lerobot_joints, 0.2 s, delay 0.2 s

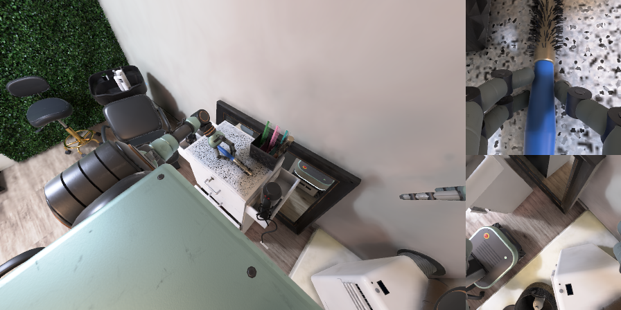R joints 50 13 68 33 -110 47, 654 -252 223, 13 37 -92, 75 -64 -15, 126, tips 0 -75 146, 12 74 147, -12 74 147. L joints 8 43 70 84 -87 -22, 463 394 31, 13 -66 -74, -98 1 -18, 16, tips 0 17 145, 12 -16 146, -12 -16 146. Torso joints 884. Camera 110 51 699, 44 40 -80, 67 -74 0
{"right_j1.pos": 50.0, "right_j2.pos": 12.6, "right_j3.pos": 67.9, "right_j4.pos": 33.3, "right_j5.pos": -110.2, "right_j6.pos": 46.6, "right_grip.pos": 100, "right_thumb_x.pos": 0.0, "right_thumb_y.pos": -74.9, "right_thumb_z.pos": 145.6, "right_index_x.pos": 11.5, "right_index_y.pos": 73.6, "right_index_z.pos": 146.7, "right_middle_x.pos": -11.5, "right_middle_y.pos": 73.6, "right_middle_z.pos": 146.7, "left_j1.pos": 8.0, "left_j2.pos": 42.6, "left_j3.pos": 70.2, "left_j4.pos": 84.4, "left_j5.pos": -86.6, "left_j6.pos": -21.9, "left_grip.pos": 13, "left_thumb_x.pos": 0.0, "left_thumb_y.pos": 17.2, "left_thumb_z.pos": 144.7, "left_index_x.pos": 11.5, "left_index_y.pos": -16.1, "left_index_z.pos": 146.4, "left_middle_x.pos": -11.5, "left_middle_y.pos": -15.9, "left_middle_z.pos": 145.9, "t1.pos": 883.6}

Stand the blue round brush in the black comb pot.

{"right_j1.pos": 50.0, "right_j2.pos": 12.6, "right_j3.pos": 67.8, "right_j4.pos": 33.3, "right_j5.pos": -110.2, "right_j6.pos": 46.6, "right_grip.pos": 100, "right_thumb_x.pos": 0.0, "right_thumb_y.pos": -74.9, "right_thumb_z.pos": 145.6, "right_index_x.pos": 11.5, "right_index_y.pos": 73.6, "right_index_z.pos": 146.8, "right_middle_x.pos": -11.5, "right_middle_y.pos": 73.6, "right_middle_z.pos": 146.8, "left_j1.pos": 7.4, "left_j2.pos": 47.8, "left_j3.pos": 87.3, "left_j4.pos": 83.6, "left_j5.pos": -88.8, "left_j6.pos": -18.3, "left_grip.pos": 1, "left_thumb_x.pos": 0.0, "left_thumb_y.pos": -6.3, "left_thumb_z.pos": 133.1, "left_index_x.pos": 11.5, "left_index_y.pos": 4.6, "left_index_z.pos": 137.6, "left_middle_x.pos": -11.5, "left_middle_y.pos": 1.7, "left_middle_z.pos": 138.4, "t1.pos": 883.6}
